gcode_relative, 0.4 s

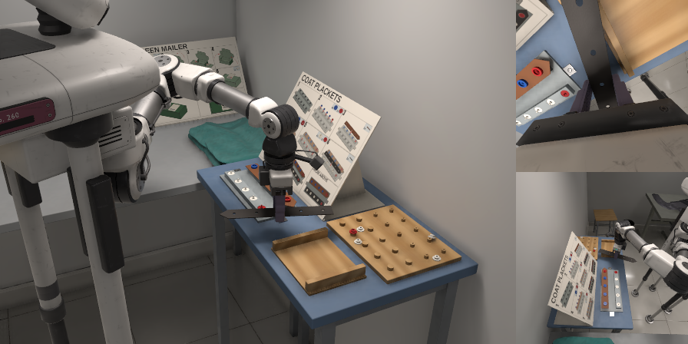R 557 -160 72, -1 0 -100, -66 -76 1, 38. Camera -254 -898 741, 63 63 -46, 70 -71 -1

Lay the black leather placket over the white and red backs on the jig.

G91 G1 X18.0 Y44.0 Z0.0 A-0.1 B0.1 C25.7 S33.8
